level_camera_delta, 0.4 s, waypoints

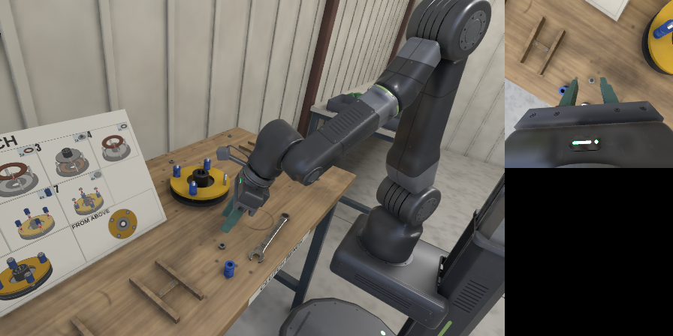R 1 440 527, -39 92 0, -2 -1 100, 42. Base. Camera 536, 7 49 87, 99 -13 0

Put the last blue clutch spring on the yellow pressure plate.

R518526430499487501500
